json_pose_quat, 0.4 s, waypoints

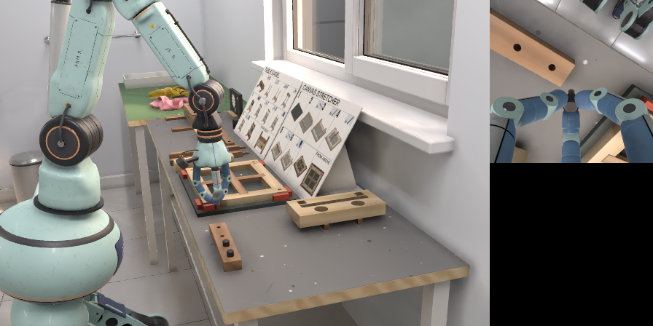R 280 -100 89, 1 -1 -100, -1 100 -1, 9, tips 0 -13 145, 10 7 145, -11 6 145. Base. Camera 74 -1296 585, 22 92 -32, 97 -25 -5
{"arm": {"position": [0.280, -0.100, 0.089], "rotation": [0.004, -0.005, 1.000, -0.003], "gripper": 0.009, "thumb": [0.000, -0.013, 0.145], "index": [0.010, 0.007, 0.145], "middle": [-0.011, 0.006, 0.145]}, "base": [0.000, 0.000, 0.000]}

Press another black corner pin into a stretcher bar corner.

{"arm": {"position": [0.280, 0.051, 0.091], "rotation": [0.002, -0.005, 1.000, -0.001], "gripper": 0.021, "thumb": [0.000, 0.012, 0.129], "index": [-0.019, -0.011, 0.120], "middle": [0.019, -0.011, 0.120]}}
